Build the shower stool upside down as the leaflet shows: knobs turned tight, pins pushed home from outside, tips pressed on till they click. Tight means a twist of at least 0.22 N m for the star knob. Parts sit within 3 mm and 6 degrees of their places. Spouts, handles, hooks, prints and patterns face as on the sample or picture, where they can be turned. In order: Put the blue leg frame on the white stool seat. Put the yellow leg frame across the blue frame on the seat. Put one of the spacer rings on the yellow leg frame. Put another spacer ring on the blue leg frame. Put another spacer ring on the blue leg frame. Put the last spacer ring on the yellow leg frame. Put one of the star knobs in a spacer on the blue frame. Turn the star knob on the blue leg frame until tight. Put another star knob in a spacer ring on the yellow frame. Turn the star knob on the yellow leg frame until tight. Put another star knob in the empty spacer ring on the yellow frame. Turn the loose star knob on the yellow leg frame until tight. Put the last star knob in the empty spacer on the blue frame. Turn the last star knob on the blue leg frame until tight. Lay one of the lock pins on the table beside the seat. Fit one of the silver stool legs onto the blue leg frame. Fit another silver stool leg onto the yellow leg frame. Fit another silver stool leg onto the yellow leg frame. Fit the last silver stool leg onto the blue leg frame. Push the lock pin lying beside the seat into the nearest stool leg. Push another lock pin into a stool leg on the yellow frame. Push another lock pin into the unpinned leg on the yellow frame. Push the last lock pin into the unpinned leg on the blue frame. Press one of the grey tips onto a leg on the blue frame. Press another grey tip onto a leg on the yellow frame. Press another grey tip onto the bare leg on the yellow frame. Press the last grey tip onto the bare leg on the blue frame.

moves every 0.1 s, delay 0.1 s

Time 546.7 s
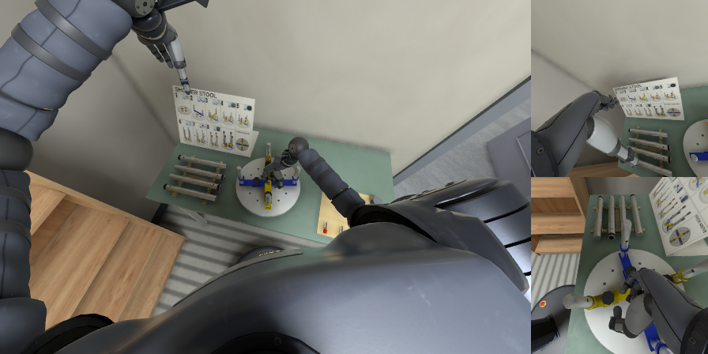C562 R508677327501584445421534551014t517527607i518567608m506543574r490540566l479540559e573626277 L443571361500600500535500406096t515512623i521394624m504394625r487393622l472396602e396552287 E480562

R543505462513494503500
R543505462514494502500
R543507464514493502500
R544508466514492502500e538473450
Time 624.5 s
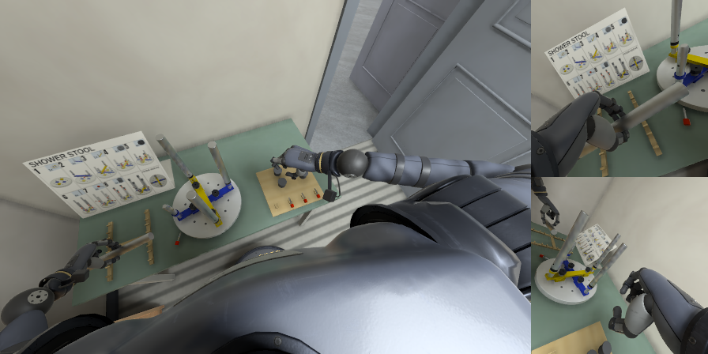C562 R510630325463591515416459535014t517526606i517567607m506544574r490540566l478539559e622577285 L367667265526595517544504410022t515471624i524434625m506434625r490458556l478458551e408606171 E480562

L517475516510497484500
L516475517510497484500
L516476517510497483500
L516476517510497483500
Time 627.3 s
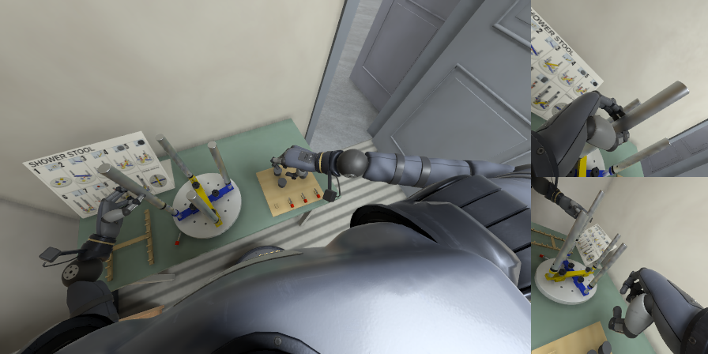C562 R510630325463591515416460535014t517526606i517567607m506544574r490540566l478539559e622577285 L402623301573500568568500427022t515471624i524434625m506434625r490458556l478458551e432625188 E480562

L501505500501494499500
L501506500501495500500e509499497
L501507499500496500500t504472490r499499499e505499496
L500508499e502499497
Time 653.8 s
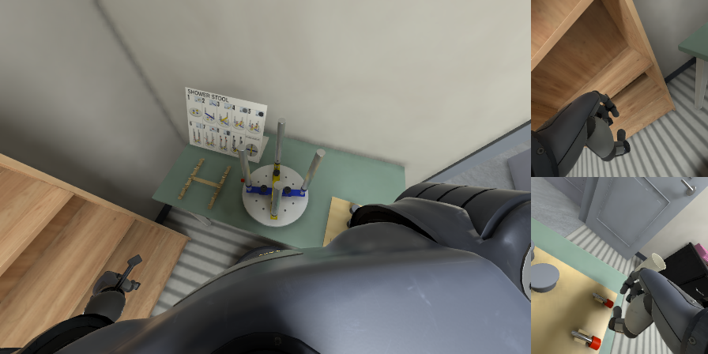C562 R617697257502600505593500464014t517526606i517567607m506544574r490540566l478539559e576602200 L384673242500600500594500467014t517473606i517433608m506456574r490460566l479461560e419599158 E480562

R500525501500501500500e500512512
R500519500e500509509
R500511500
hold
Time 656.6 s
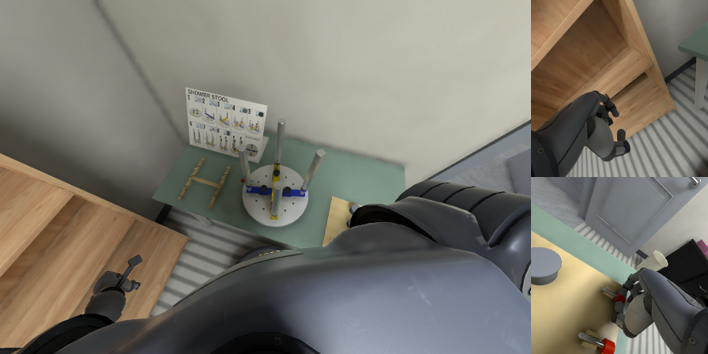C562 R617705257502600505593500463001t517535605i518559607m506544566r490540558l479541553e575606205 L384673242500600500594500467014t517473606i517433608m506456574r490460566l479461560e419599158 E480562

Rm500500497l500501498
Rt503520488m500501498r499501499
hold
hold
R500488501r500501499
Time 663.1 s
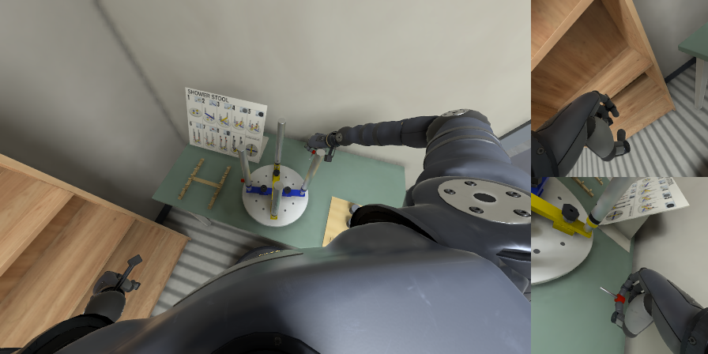C562 R552680382514598512414507550001t518535605i519558607m506545563r490543556l478542551e599577318 L383673242500600500594500467014t517473606i517433608m506456574r490460566l479461560e419599158 E480562

R460493514495486504500
R451491516494484505500
R448490516494483505500
R449490517494483504500
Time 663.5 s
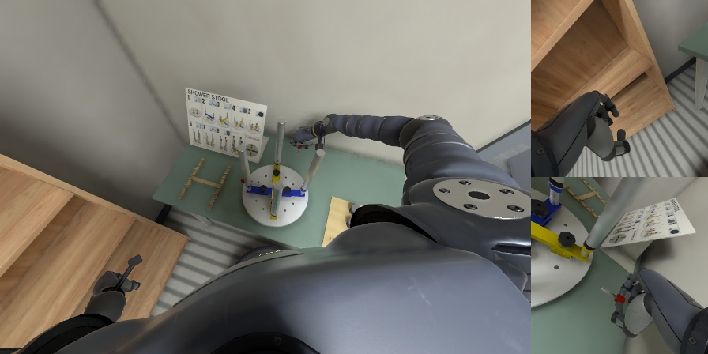C562 R533677388506600506404504529001t518535605i519558607m506545563r490543556l478542551e586584323 L384673242500600500594500467014t517473606i517433608m506456574r490460566l479461560e419599158 E480562

R450491516494483504500
R454494512494484504500
R468502500496489503500
R484509491
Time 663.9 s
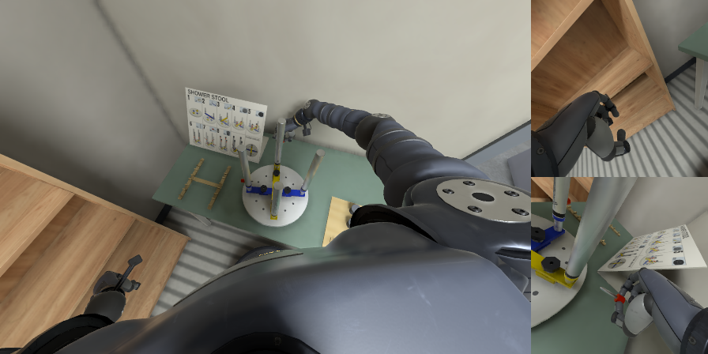C562 R514674391500600498400500507001t518535605i519558607m506545563r490543556l478542551e564589329 L384673242500600500594500467014t517473606i517433608m506456574r490460566l479461560e420599157 E480562

R497509492500499500500
hold
hold
hold
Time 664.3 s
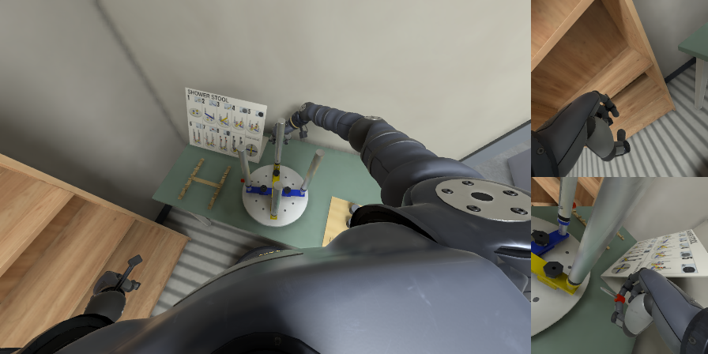C562 R513676389499600498400500506001t518535605i519558607m506545563r490543556l478542551e563590329 L383673242500600500594500467014t517473606i517433608m506456574r490460566l479461560e419599158 E480562

hold
hold
hold
hold
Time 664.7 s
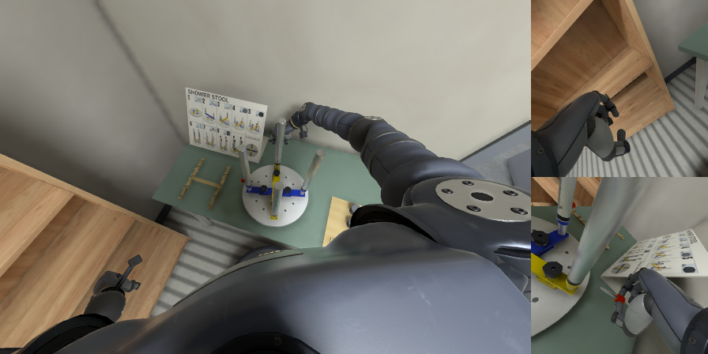C562 R513676389500600498400500507001t518535605i519558607m506545563r490543556l478542551e563590329 L384673242500600500594500467014t517473606i517433608m506456574r490460566l479461560e419599158 E480562

R500501499
R498500490499501500500e515495500
R496500480
R497500480
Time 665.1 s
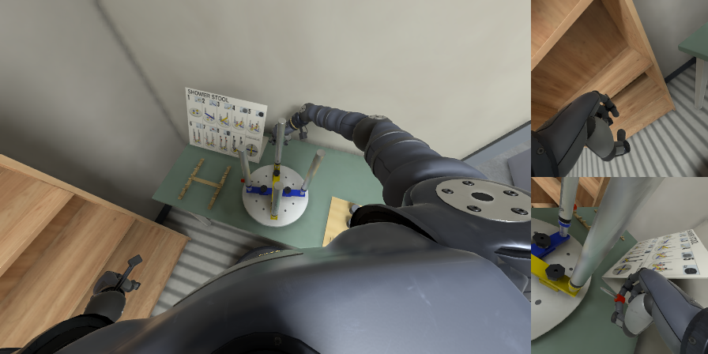C562 R512676385500600497400500507001t518535605i519558607m506545563r490543556l478542551e569589328 L384673242500600500594500467014t517473606i517433608m506456574r490460566l479461560e419599158 E480562

R499500484
R499500489
R499501491499500500500
R499502492
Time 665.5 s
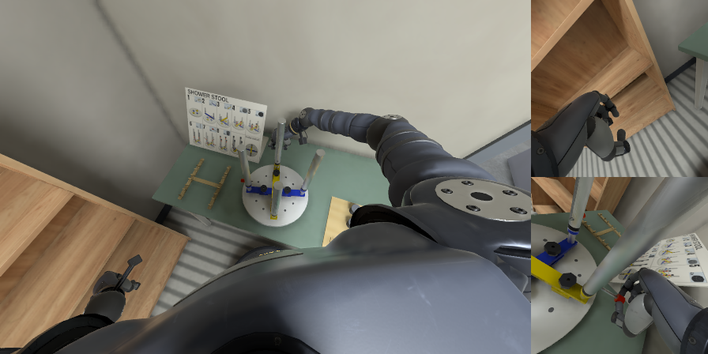C562 R512675380500600497400500508001t517535605i518558607m506545563r490543556l478542551e575588327 L384673242500600500594500467014t517473606i517433608m506456574r490460566l479461560e419599158 E480562

R499502490
hold
R500501493
hold
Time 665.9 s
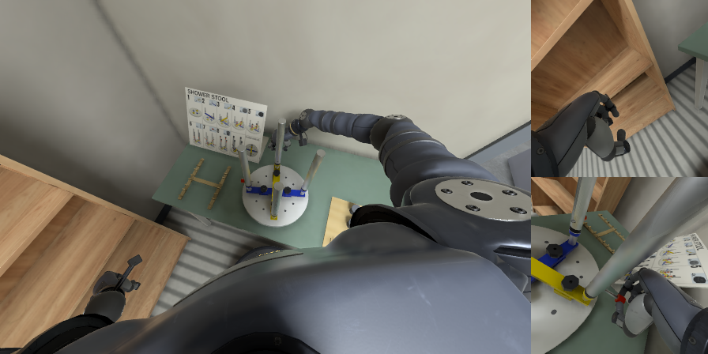C562 R512675378500600497400500508001t517535605i518559607m506545563r490543556l478542551e576587326 L384673242500600500594500467014t517473606i517433608m506456574r490460566l479461560e419599157 E480562

hold
R499503491495500500500
R499503485491500501500
R498503482492499501500
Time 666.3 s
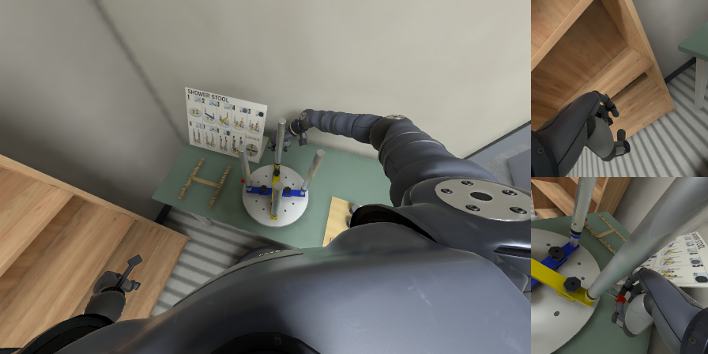C562 R511675377499600492400500509001t517535605i518559607m506545563r490543556l478542551e576587326 L384673242500600500594500467014t517473606i517433608m506456574r490460566l479461560e419599157 E480562

R499502482495499500500
R499502484
R499502486499499500500
R500502490
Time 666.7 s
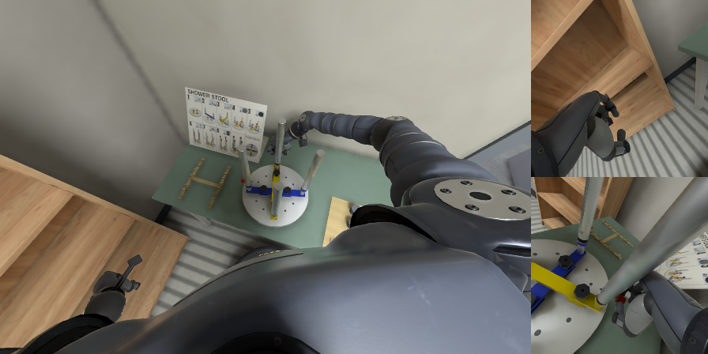C562 R511676371499599486400500508001t516535605i518559607m506545563r490543556l478542551e577588326 L384673242500600500594500467014t517473606i517433608m506456574r490460566l479461560e419599157 E480562

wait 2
R500502494
hold
R499502493
hold
Rt505520490i505478483
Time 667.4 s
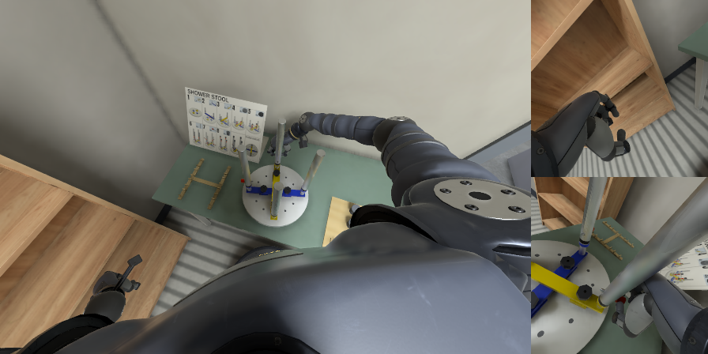C562 R511676371499599487400500509001t516535605i518559607m506545563r490543556l478542551e578588325 L384673242500600500594500467014t517473606i517433608m506456574r490460566l479461560e419599157 E480562

hold
R500502494t504515493i504482488
R500502498t501505498i501493497
R500502502t500499500i500501500
R500502502t500498500i500502500
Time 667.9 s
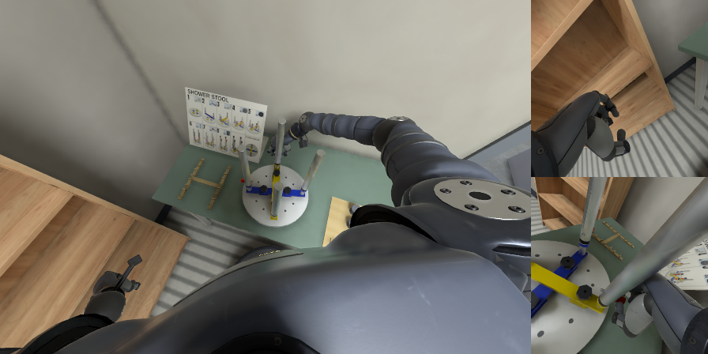C562 R511676371499599486400500508003t517534606i518559608m506545563r490543556l478542551e577588326 L384673242500600500594500467014t517473606i517433608m506456574r490460566l479461560e419599157 E480562

Rt500497501i500503500
Rt499496500i499503499
Rt500493500i499507499m500499505r500498503l500500503
Rt500496500i499505500m500498507r500497504l500499503
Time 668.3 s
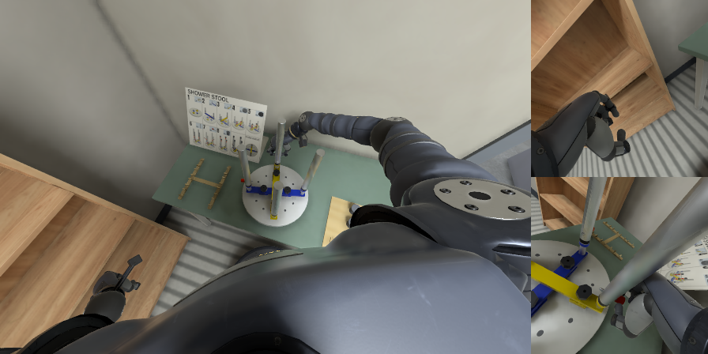C562 R511676372499599486400500508009t516530606i518563607m506545563r490543556l478542551e576588326 L384673242500600500594500467014t517473606i517433608m506456574r490460566l479461560e419599158 E480562

Rm500498508r500498507l501498506
R501500502m500500506l500499503
R502496513t501500500m500501504r500500504l500500503e492495506
R505491524501501500500r500500502l500500502
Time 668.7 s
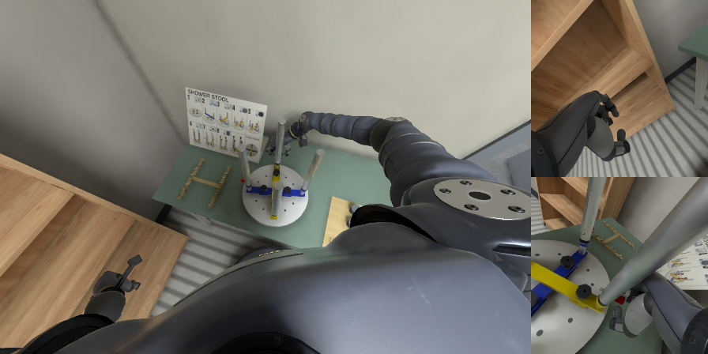C562 R511676373499599486400500508013t517527606i517567608m506543572r490540563l478540557e575588327 L384673242500600500594500467014t517473606i517433608m506456574r490460566l479461560e419599158 E480562

R519494522504506498500r500500502
R536501512506511496500m500500501r500500502
R548507500508514495500l500500501
R551511492509515495500
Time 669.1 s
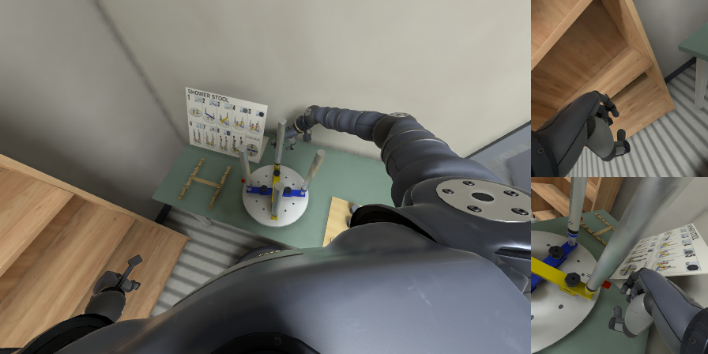C562 R522674380502600492402503519014t517527606i517567608m506544574r490540566l478540558e584584325 L384673242500600500594500467014t517473606i517433608m506456574r490460566l479461560e420599157 E480562

R552514489509516494500e541484481
R551515490509516494500l501499501e535483482
R550514491509516494500e528484486
R548513490509515495500e522481490
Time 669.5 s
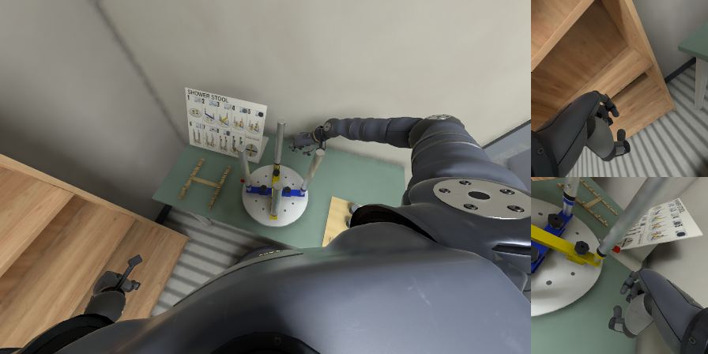C562 R544679377510599505409507542013t517527606i517567608m506544574r490540566l479539560e599578318 L384673242500600500594500467014t517473606i517433608m506456574r490460566l479461560e419599158 E480562

R536509491507512497500e512481498
R522506492504508499500e509492495
R514505494503506499500e512505486
R516505495503506498500
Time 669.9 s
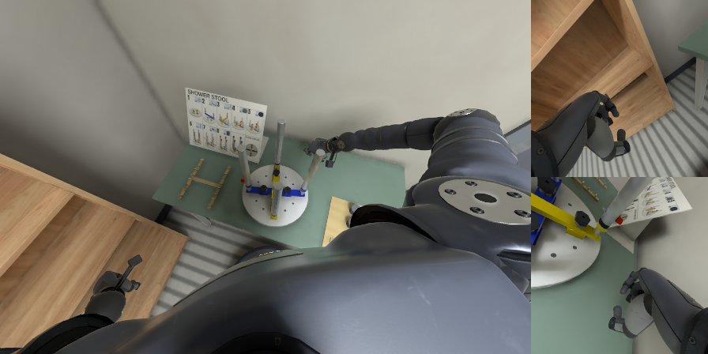C562 R558683374515598511417506556013t517527606i517567608m506544574r490540566l479539560e604575314 L383673242500600500594500467014t517473606i517433608m506456574r490460566l479461560e419599158 E480562

R516504495503506499500
R518503493503508499500
R520504489504510500500
R523503487506511500500
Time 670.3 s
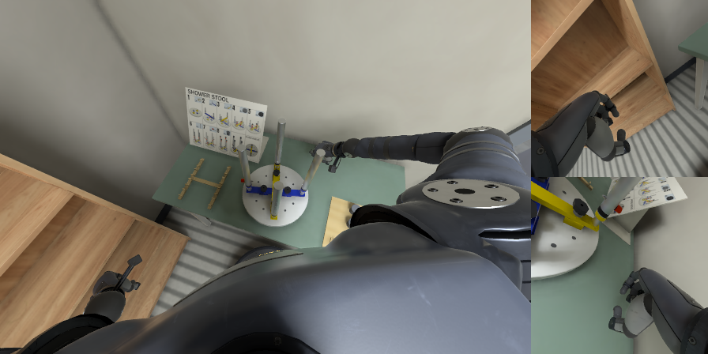C562 R565684371518597514424504565013t517527606i517567608m506544574r490540566l479539560e611580303 L383673242500600500594500467014t517473606i517433608m506456574r490460566l479461560e419599158 E480562

R523502486506511501500
R522501484506512501500
R520500482506513502500
R519499478506514503500
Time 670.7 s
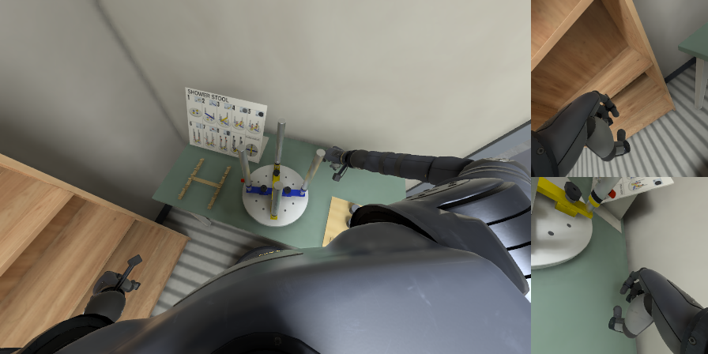C562 R574684364519596519436497577013t517527606i517567608m506544574r490540566l479539560e617586287 L383673242500600500594500467014t517473606i517433608m506456574r490460566l479461560e419599158 E480562

R518497475507515505500
R516495472507516506500
R515493470507516507500
R513492469507516507500e493515439
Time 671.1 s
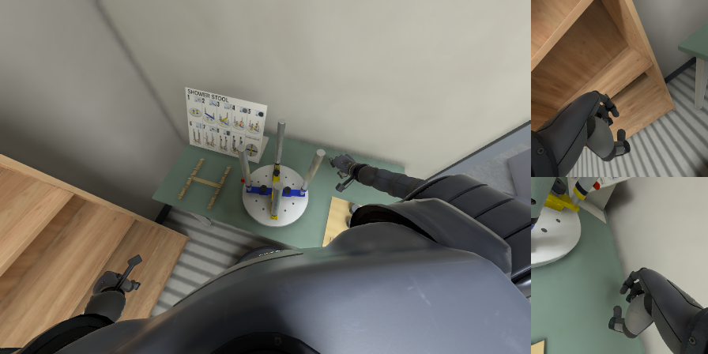C562 R581682355516596523452487587013t517527606i517567608m506544574r490540566l479539560e619591269 L383673242500600500594500467014t517473606i517433608m506456574r490460566l479461560e419599158 E480562

R512493469506517507500e486515439
R511493471506517507500e479516440
R511493473506517507500e474516443
R511493475506517507500e470515448
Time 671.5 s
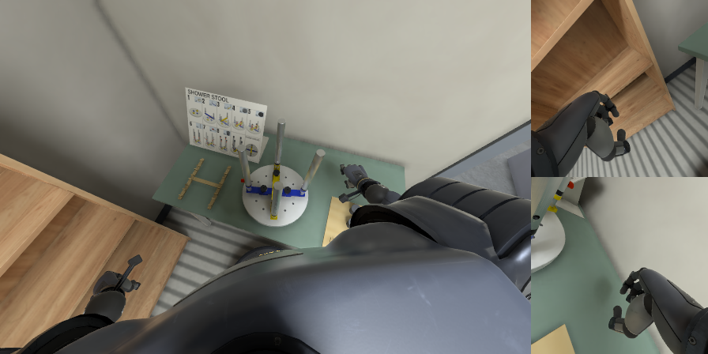C562 R587678341512595529480473594013t517527606i517567608m506544574r490540566l479539560e612599238 L384673242500600500594500467014t517473606i517433608m506456574r490460566l479461560e419599158 E480562

R511493476506518506500e467513453
R511493478505518505500e465512459
R511494480504518505500
R511494482504518505500
